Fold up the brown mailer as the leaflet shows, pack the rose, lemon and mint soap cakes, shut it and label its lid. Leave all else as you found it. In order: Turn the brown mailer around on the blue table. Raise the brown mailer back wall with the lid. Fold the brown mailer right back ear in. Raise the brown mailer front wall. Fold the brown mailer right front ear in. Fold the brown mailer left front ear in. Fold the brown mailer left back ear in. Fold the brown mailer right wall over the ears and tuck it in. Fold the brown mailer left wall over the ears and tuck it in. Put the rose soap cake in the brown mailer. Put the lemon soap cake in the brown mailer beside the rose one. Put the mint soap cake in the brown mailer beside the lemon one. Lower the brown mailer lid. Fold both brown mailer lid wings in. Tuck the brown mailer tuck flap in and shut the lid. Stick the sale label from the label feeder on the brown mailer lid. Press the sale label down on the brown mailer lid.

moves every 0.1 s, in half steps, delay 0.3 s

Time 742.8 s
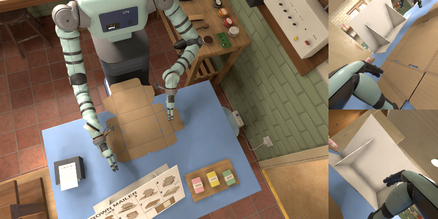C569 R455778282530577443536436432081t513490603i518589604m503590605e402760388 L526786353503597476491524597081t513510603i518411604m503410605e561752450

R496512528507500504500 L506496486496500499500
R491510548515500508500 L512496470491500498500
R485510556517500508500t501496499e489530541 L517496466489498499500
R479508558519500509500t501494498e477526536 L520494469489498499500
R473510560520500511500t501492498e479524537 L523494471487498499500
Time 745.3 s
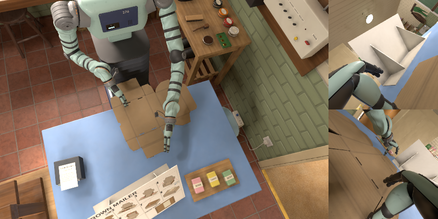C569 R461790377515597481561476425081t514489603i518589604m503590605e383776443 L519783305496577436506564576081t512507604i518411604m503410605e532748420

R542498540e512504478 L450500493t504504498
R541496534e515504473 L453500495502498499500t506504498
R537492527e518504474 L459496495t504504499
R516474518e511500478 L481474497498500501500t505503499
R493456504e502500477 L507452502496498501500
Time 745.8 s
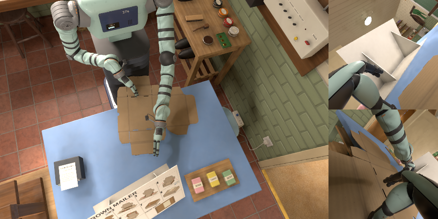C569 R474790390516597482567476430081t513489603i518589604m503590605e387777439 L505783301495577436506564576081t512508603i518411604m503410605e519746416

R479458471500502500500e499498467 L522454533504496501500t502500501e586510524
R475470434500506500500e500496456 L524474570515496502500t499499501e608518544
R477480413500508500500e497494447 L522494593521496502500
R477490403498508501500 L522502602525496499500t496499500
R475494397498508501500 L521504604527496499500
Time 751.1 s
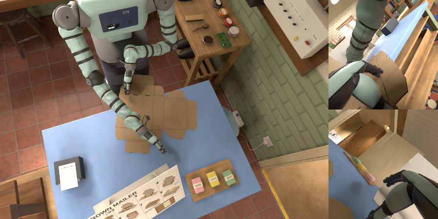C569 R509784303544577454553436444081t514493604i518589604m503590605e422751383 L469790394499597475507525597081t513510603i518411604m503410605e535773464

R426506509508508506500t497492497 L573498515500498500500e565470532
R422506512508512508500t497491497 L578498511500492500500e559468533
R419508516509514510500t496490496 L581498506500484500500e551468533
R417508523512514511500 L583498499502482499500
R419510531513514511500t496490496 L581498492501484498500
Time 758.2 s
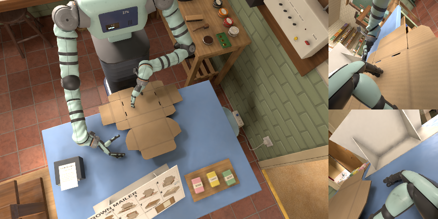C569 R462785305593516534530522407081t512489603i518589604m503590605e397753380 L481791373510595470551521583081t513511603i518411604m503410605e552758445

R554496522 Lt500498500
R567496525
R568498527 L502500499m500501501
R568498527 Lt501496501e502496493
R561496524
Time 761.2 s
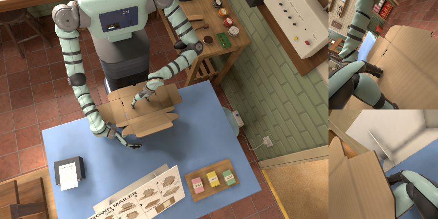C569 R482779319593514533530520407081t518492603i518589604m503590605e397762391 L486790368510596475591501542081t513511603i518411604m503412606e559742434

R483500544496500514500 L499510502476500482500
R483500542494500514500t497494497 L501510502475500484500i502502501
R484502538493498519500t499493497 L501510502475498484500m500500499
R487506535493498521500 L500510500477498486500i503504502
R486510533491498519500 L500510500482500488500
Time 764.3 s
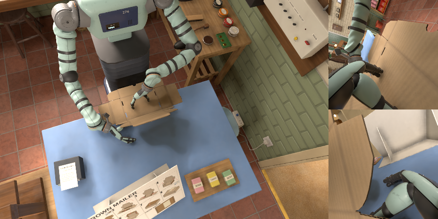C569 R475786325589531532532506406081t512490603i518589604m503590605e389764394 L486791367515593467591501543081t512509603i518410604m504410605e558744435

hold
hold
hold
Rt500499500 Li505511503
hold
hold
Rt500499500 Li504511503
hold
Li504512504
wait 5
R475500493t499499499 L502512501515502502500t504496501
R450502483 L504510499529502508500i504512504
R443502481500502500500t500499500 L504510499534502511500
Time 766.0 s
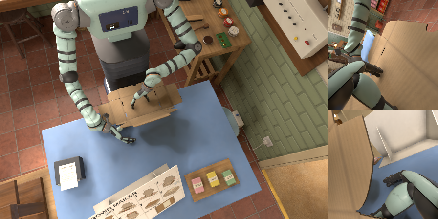C569 R475786325589531532532506406081t513490603i518589604m503590605e389763394 L486791367515593467591501542081t513509603i518410604m504410605e558744435

R446500486 L504510499532500510500
R460490513504502501500 L504510501520500505500
R480482545509502504500t500501500
R497482557512504505500 Li501505501
R512488557516504506500t501500500i500498501m500498500 Li501503501
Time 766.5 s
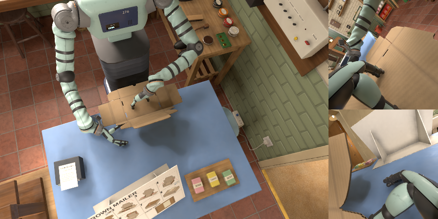C569 R462787321590531532531507405081t512489603i518589604m503590605e382763396 L486790367504599489591501542081t515508603i520416606m503411605e559737429

R525492551518504505500 Lt500498500i500502500
R533494543518506503500t501505501m500498500 Li500501500
R535494534511504503500i500494501m500495500 Lt500498500i500501500m501499501
R535496528507500502500t500507500i500492500m500492500 Li499500500
R530498519t500505500i500493500m500489500 Lt499498500i499499499
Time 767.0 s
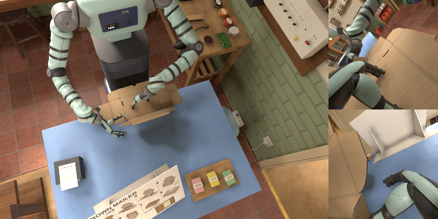C569 R464784335590531532526522406081t512492604i518588605m503588605e372762400 L486790367504599490591501542081t515507603i520416606m503410605e559737429

R526500509500500500500t500506500i500495500m500494500 Li499498499
R522502504t500505500i500495500m500495500 Li499498499
R519502503t500507500i500493500m500493500 Li499497498m502500500
R515502500t500499500i500489500m500488500 Lt499499500i499496498
R512502499t500503500i500499500m500499500 Li499496498m503500501
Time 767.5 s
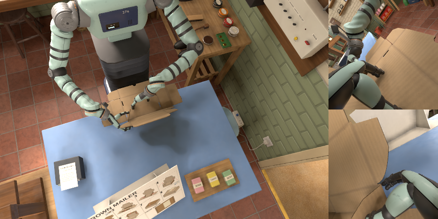C569 R472784340590531532524526407063t513502604i518578606m504577605e375763400 L486790367504599489591501542081t514507603i519415606m502410605e559737429

R508502500t500506500i500500501 Li499496498m503501501
R507502502t500511500i500498500m500501500 Lt498499500i499496497
R505498509 Li499495497
R502496514m500497500 Li500495497m503501501
R501498510t500506499i500496499m500496499 Li500494497m504502501
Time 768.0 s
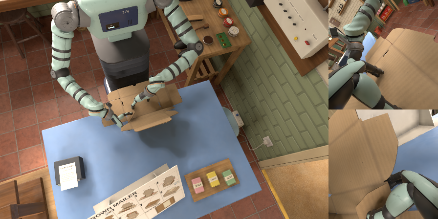C569 R475785341590531532525526407052t513507605i518571606m503572605e378764400 L486790367504599490591501542081t514506603i518413605m502409605e559737429

Rt500505499i500496499m500495499 Li500494497
Rt500505500i500496500 Li500494497
Rt500504500i500497500m500496500 Lt497499500i501498499
Rt500504500i500497500 Li501500500
Rt500505499i500496499m500497500 Li501501500
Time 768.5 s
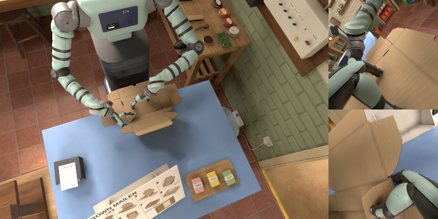C569 R476785343590531532524526407036t513517604i518564605m504567604e377765401 L486790367504599490591501542081t514506603i517410604m503409605e559737429

Ri500496500m500497500 Lm503503502
Rt500504499m500497500 Lt497498500
Rt500505499i500496500m500497500 Lt497498500
Rt500506499i500495499m500497500 Li500497499
Rt500507499i500494499m500497500
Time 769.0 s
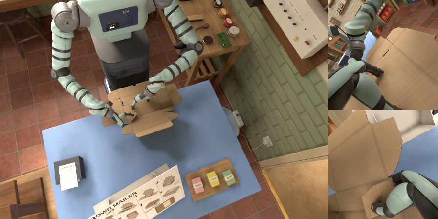C569 R476785342590531532524526407028t513521604i517561605m504562604e377765401 L486790367504599489591501542081t513506603i518413605m503410605e559737429

Rt500507499i500494499m500497500 Li500497499
R498496501t500507499i500493499m500497500 Lt499499500
R496494501t500504499i500495499 Lm503504502
R490494503t500499500i500499500m500501500 Li500501500
R487496504i500501500m500501500 Lt500499500
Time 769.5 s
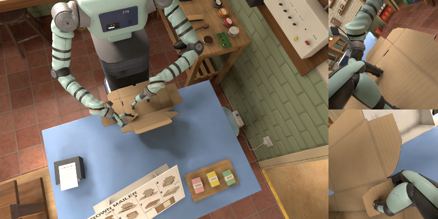C569 R476785342590531532524526407017t513528603i518556605m504557604e377764401 L486790367504599489591501542081t512506603i518410604m503409605e559737429

R482494503t500497500i500502500m500502500
R475490501t500499500i500499500m500500499
R466490497i500499500m500501500 Lm503505501
R462490496498498501500t500498500i500501499m500503500
R458490508481488505500t500489501i500508500m500509501e470492511 Lt501500500
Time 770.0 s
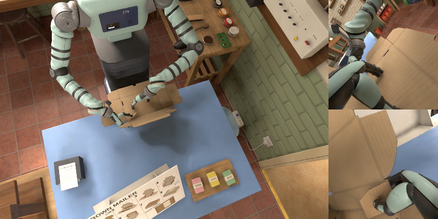C569 R473784343590531532524526407019t513526603i518558605m504558604e373764402 L486790367504599489591501542081t512506603i518411604m504409605e559738429

R457492523462478511500t500494501i500503500m500504501
R459492530454476515500t500491501i499507500m500506500
R459492532452474516500t500496501i500502500m500501500
R459492532454474515500t500490501i500507500m500507500
R461492532454474515500t500496500i500501500m500502500 Lt501499501m503505502
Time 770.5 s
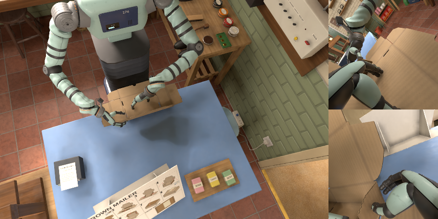C569 R462783345584543534533509406033t513519604i518564605m504564605e364761405 L486790367504599489591501542081t513506602i518411604m504410605e559738429

R464494535454472515500t500492500i500505500m500506500
R467496538454472513500t500497500i500501500m500502500
R473498543454472513500t500493500i500507500m500507500 Lt502499500
R479502550454474515500t500498500i500502500m500502500
R487506556454474515500t500493500i500507500m500507500
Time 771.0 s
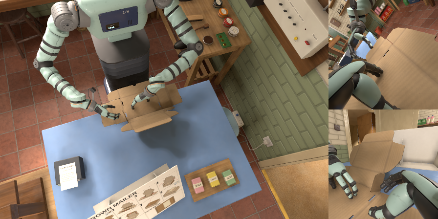C569 R450782354567569527556476421049t513509605i518571605m504571605e354757412 L486790367504599489591501542081t513506603i518411604m504410605e559738429

R495508562454474515500t500489500i500510500m500510500e487504541
R500510566454474515500t500485499i500512500m500515500e490506544
R503512568454474515500t500489498i500509499e490504544
R503512570454472515500i500505499e490502544 Lm502505501
R501514570454472515500
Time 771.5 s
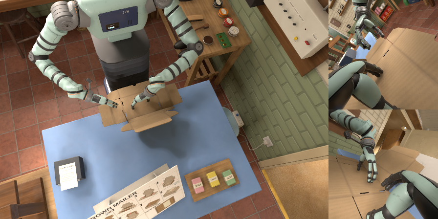C569 R445784369552585506577456454071t512498605i518582606m503581605e348757423 L486790367504599489591501542081t513506603i518411604m504410605e559738429

R501514570454474515500t500498500
R503514570454474515500 Lt502499500
R503514570454474515500
R502514566458476514500 Lt503499500m502505502
R501508541476484509500
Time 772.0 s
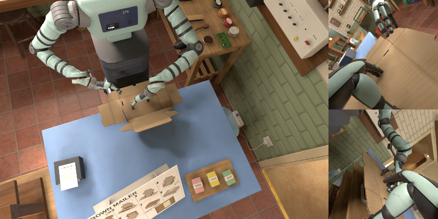C569 R445789387541589478590457496081t512489603i518589604m503590605e346757437 L486790367504599489591501542081t513506603i518411604m503410605e559738429

hold
R500498500500500500500 Lm503506502
hold
hold
hold
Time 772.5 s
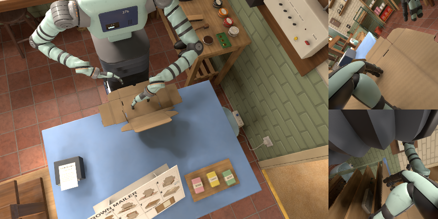C569 R446791397538584462592467519081t512489603i518589604m503590605e345756443 L486790367504599489591501542081t513506603i518411604m503410605e559738429

hold
hold
hold
Lm503506502
hold
hold
Lm502507502
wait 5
R500524500e505504503
R500550500e506506500
R501556498e506506490
R504550491e507508481
R507532479e509510474
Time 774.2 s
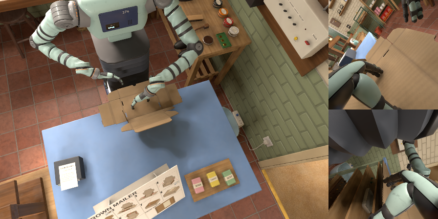C569 R446795397538584462592467518081t512489603i518589604m503590605e345757443 L486790367504599489591501542081t513506603i518411604m503410605e559738429

R509510473e511510474
R508486477e508506483
R504464486e502502493
R503454495m499500500e498498501
R503448495
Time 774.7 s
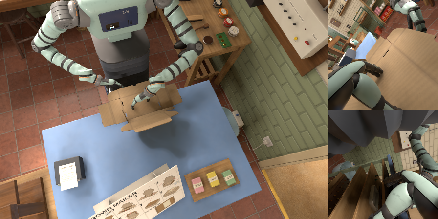C569 R447804392538584462592466518081t512489603i518589604m504590605e348759437 L486790367504599489591501542081t514506603i518411604m503410605e559738429

R507438488505502505500
R509432481511504509500m497502499 Lm503507502
R511440474514504513500m496503499e520514455
R512454468512506513500m496504499
R514464463512506513500m496505499
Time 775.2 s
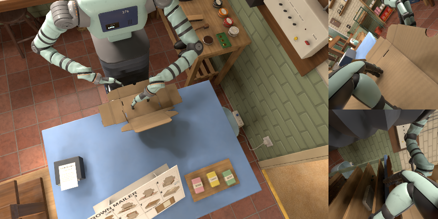C569 R448791390535586464593469518081t512489603i518589604m506587606e349759434 L486790367504599489591501542081t514506603i518411604m503410605e559738429

R516474462515504515500
R517484458515504515500
R517490456512504513500m496505499 Lt501499500
R516498460512504513500
R513506465510504514500
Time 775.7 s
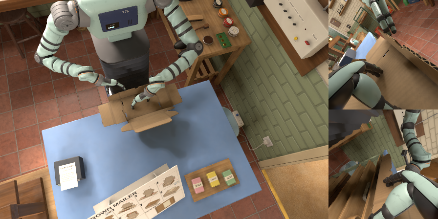C569 R451783381522594474597481511081t512489603i518589604m504588605e356760414 L486790367504599489591501542081t514506603i518411604m503410605e559738429

R511508472510504512500
R507506481507502509500
R498496507499500502500e501504504 Lm503507502
R487486529491500498500e483506528
R479486543487496497500e472504539
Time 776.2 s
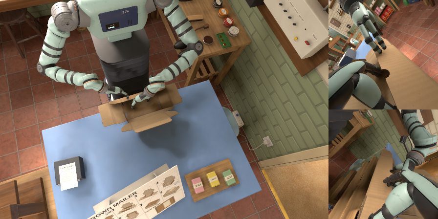C569 R455783373510598484599491508081t512489603i518589604m504590605e362758402 L486790367504599489591501542081t514506602i518411604m503410605e559738429

R474494547485492498500m499501500 Lm503507502
R466506543482492497500m500499500
R460514534482492497500m500498501
R456516512489494497500m502498501 Lt500499500
R453518488m502498501
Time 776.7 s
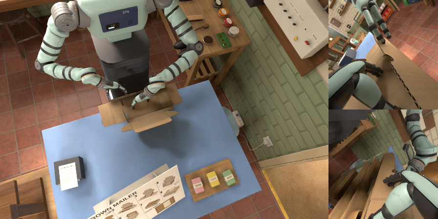C569 R450782381514596474598490514081t512489603i518589604m501593604e354758413 L486790367504599489591501542081t514506602i518411604m504410605e559738429

R452518478498498499500m502498500
R452516478497498497500e464468520
R450516479497498497500e469470521
R455516480497498497500
R474508489
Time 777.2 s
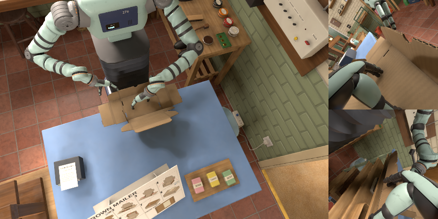C569 R437787380517593467597488519081t512489603i518589604m503590605e342750422 L486790367504599489591501542081t514506602i518411604m504410605e559738429

hold
R500498500
R501498502
hold
Lt499499500
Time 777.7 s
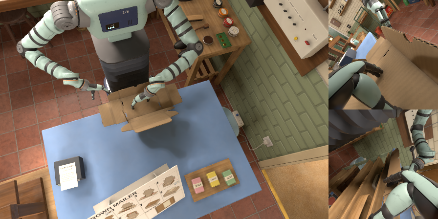C569 R429790377520592466597486520081t512489603i518589604m503589605e338746424 L486790367504599489591501542081t514506602i518411604m504410605e559738429

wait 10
R514484475503502510500
R528470453507504519500
R540470451510504514500
R547476462510502507500
R557478474507502510500m499501500
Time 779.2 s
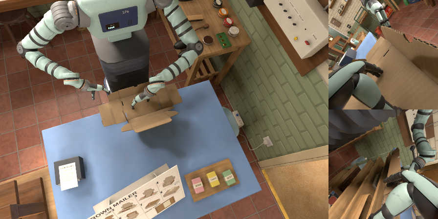C569 R431788373515593468598491519081t512489603i518589604m504589605e342746415 L486790367504599489591501542081t513506602i518411604m503410605e559738429

R562480483504504515500
R561486495505506517500m499502500e568512437 Lm502506501
R555492510507504517500e565512450
R543498521508502514500
R533502528510502512500
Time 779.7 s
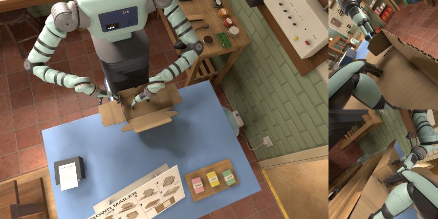C569 R445783365501597474599503516081t512489603i518589604m503589605e357748394 L486790367504599489591501542081t514506602i518411604m504411605e559738429

R524506533512502511500m501500500 Lm502506502
R516508533513500509500i500502499
R508508529514500506500
R505506526514500504500i501502499
R502506520509500504500i501503499
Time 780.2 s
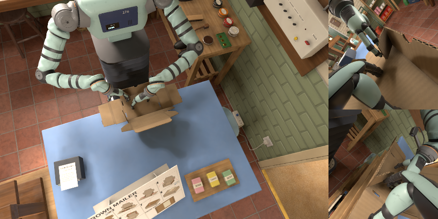C569 R455784372488598483598514514081t512489603i517588605m503590605e368750387 L486790367504599489591501542081t513506602i518411604m503410605e559738429

R499504513505500503500i501504499
R499500504i502505498
R500496492497498497500
R494488471488498489500i503504499
R483480453484498480500 Lm503506502
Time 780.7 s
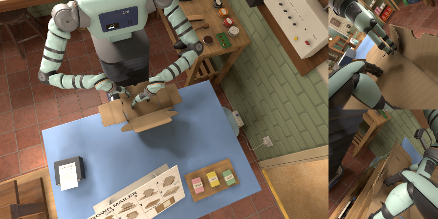C569 R455785377485598492597517515081t512489603i516588605m504590605e369750386 L486790367504599489591501542081t513506602i518411604m503410605e559738429

R465482450486496473500e447502542
R453482457490496472500i500498501 L506506507503500497500
R471454477495498483500i499497501 L532484524501496502500
R505424496 L562460543496494509500m502507502
R552440508501496502500 L579452552492496515500t500503501m499499500
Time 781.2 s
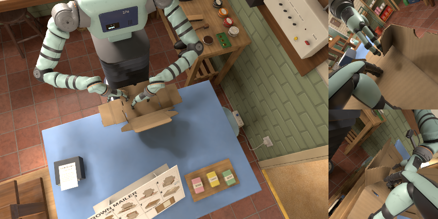C569 R450782367502598482599501517081t512489603i519592603m504590605e358749394 L486790367504599489591501542081t513505602i518411604m503410605e559737429

R585472513505494505500 L586460561488498518500t500504501m498496499
R597490514508494506500e596512450 L584468563489502520500t500504501m498495498
R597498514505494505500e601516459 L582472564488504518500
R597504514505494503500e601510467 L581474565488502518500t500501500
R593512513505494503500e597508477 L577478568488502518500
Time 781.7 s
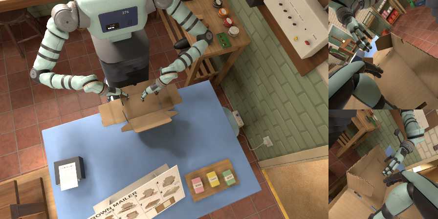C569 R461770366505599484598498520081t512489603i518589604m504590605e371746382 L504781379492598482588515545081t513509603i518411604m504413606e577731453

R573536507505496503500e577518499 L566486579487504514500
R550564500502498501500e551532519 L551496592486504508500
R524574495e527536528 L538502597485502506500
R505572495499500498500e508534529 L528510598486502502500
R496556495e503526524 L516526581489500491500
